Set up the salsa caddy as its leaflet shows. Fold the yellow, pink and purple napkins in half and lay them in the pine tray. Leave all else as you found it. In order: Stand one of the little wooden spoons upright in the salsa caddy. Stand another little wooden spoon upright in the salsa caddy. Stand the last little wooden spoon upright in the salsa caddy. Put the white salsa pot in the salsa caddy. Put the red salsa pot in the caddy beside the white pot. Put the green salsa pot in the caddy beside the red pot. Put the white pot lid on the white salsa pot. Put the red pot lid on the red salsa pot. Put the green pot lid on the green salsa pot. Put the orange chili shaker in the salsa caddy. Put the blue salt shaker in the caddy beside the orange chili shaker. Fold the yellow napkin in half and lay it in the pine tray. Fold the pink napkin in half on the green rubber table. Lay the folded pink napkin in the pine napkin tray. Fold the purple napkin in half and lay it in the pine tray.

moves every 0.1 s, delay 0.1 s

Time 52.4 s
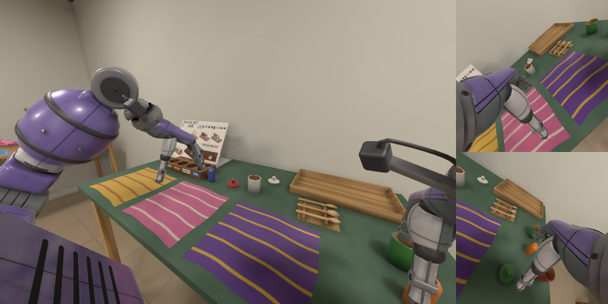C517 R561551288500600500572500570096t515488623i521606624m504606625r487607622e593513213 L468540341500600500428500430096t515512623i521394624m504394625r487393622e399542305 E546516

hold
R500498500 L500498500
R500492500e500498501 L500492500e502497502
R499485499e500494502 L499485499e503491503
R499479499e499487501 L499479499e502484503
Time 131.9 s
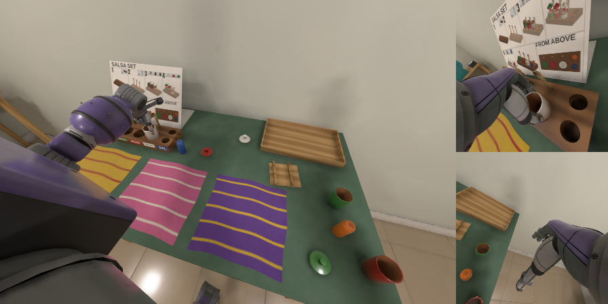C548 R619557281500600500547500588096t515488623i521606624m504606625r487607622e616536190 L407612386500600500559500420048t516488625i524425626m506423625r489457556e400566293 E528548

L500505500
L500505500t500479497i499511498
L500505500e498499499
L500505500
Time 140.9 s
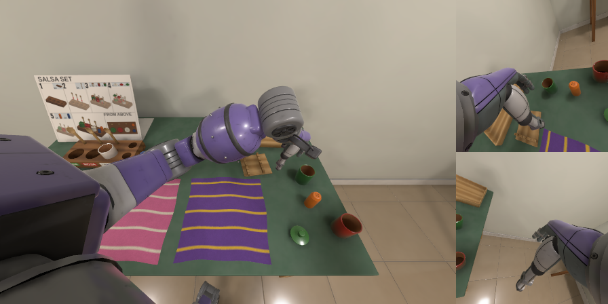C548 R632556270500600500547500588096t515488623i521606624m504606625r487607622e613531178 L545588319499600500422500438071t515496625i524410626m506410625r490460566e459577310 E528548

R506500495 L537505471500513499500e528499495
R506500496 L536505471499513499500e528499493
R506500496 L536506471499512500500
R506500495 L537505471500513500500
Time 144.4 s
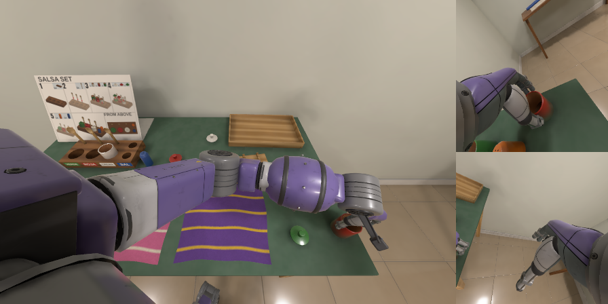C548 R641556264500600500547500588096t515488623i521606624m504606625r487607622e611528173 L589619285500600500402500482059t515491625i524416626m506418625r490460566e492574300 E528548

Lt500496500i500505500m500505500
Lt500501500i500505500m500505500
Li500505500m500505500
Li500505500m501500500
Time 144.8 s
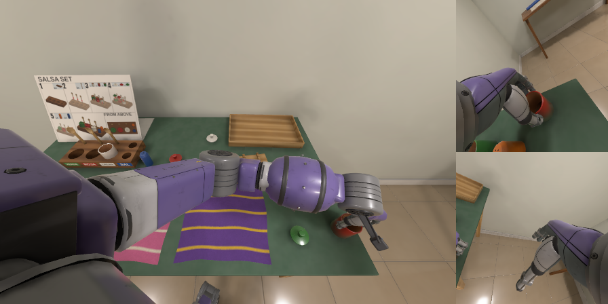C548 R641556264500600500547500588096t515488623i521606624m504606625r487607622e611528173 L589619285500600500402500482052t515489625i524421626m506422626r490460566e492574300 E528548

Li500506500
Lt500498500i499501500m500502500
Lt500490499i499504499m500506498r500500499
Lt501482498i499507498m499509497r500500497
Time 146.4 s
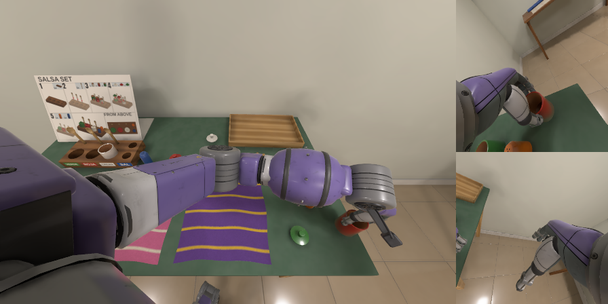C548 R641556264500600500547500588096t515488623i521606624m504606625r487607622e611528173 L589606285501600500402501482049t515489624i524425625m506426626r490458556e493568303 E528548

L483457512499495500500e492471523
L472469520499491501500e480485521
L463482527500486501500e471496519
L458492530500484500500e464501517
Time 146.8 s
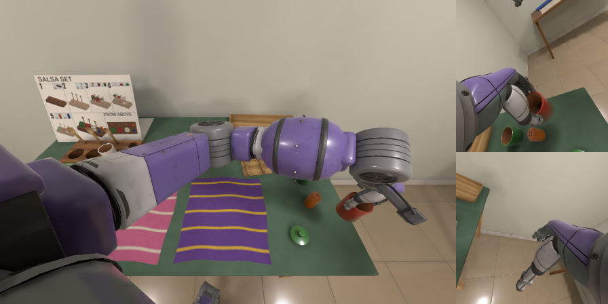C548 R641556264500600500547500588096t515488623i521606624m504606625r487607622e611528173 L580593291500600500404500473049t515489624i524425625m506426626r490458556e489561311 E528548

L457496531500484500500e462508512
L455497533500484501500
L456498532500484501500
L456498532500484501500
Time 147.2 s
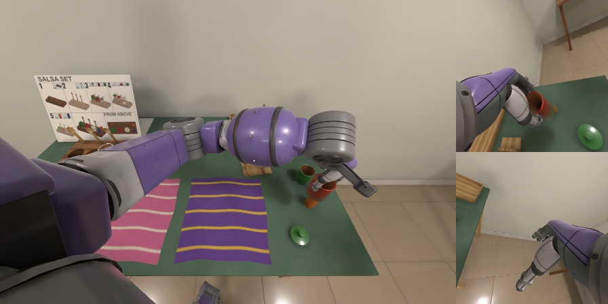C548 R641556264500600500547500588096t515488623i521606624m504606625r487607622e611528173 L561590305501600500413501450049t515489624i524425625m506426626r490458556e473563316 E528548

L457498531499484501500
L457498532500484501500
L457498531500484501500
L456497532500484501500e460493502
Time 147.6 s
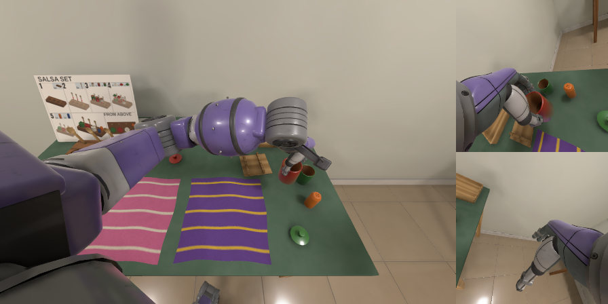C548 R641556264500600500547500588096t515488623i521606624m504606625r487607622e611528173 L540589320501600500429500429049t515489624i524425625m506426626r490458556e452563319 E528548

L456497532500484500500e461491500
L456497530500484500500e462492498
L453498528500484501500
L451498524500484501500
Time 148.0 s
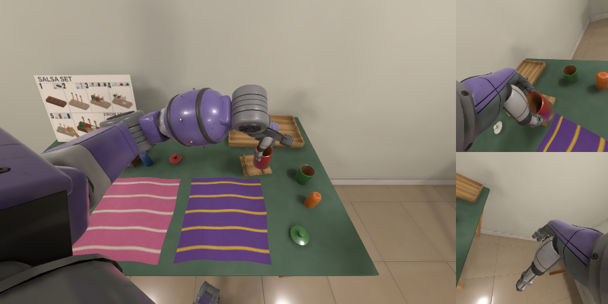C548 R641556264500600500547500588096t515488623i521606624m504606625r487607622e611528173 L523588332501600500446500416049t515489624i524425625m506426626r490458556e439561319 E528548

L451498518500485500500
L449499515500485500500
L447500511500485501500
L447500507500485501500e458481483
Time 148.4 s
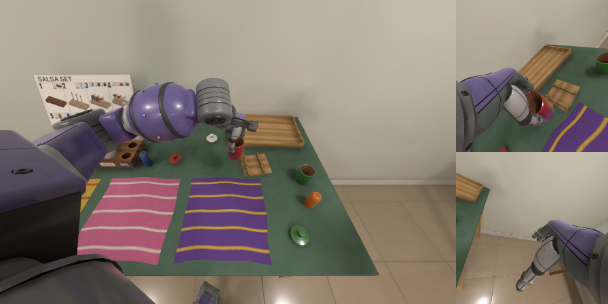C548 R641556264500600500547500588096t515488623i521606624m504606625r487607622e611528173 L499588340501600500469500405049t515489624i524425625m506426626r490458556e416556312 E528548

L447499506500485501500e458476480
L448499506500486500500
L448500507500486500500
L446501507499485501500
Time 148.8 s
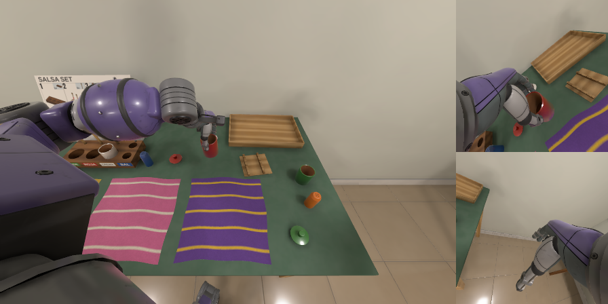C548 R641556264500600500547500588096t515488623i521606624m504606625r487607622e611528173 L476588343501600500491500400049t515489624i524425625m506426626r490458556e398545302 E528548

L447500507499486501500
L446499507500486501500
L447499506500485500500
L447500506500485500500
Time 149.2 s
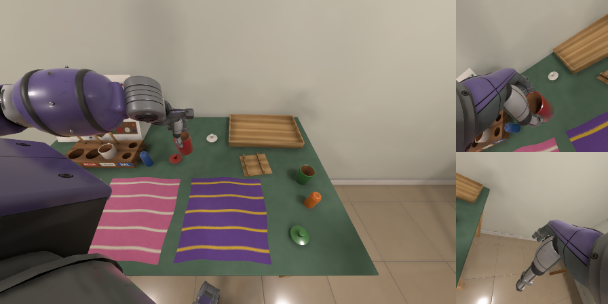C548 R641556264500600500547500588096t515488623i521606624m504606625r487607622e611528173 L452588345500600500513500401049t515489624i524425625m506426626r490458556e387528289 E528548

L447500507500486501500
L447499507500486501500e490472474
L447499506500485500500
L447499507500485500500
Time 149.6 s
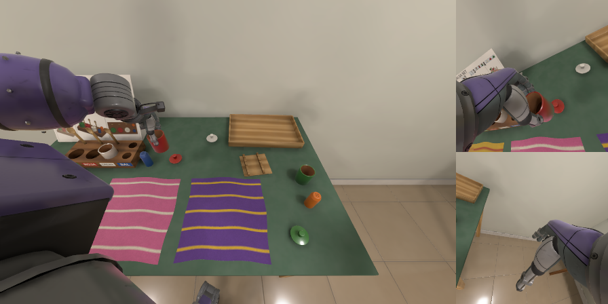C548 R641556264500600500547500588096t515488623i521606624m504606625r487607622e611528173 L432588348500600500531500405049t515489624i524425625m506426626r490458556e383518281 E528548

L447500506500486500500
L448500507500486500500
L446501507500487501500
L448501507500489501500
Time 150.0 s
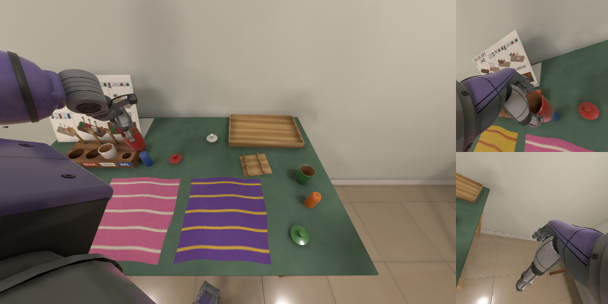C548 R641556264500600500547500588096t515488623i521606624m504606625r487607622e611528173 L409588351500600500550499414049t515489624i524425625m506426626r490458556e382509273 E528548

L446501507500489501500
L447502507500490500500
L447502508500490500500
L447502508500490501500
